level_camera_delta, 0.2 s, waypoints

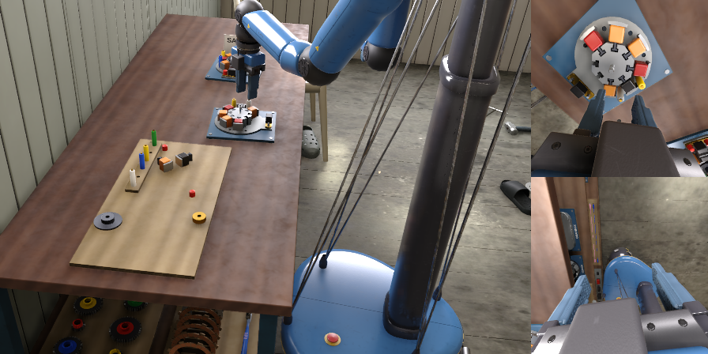R 304 676 1757, 0 100 0, 99 0 12, 94. L -18 690 1483, 0 100 0, -65 0 76, 42. Base. Camera 783, 3 55 83, 100 -5 0

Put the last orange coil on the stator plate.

R500500500 L472494452499526500500 B500500500
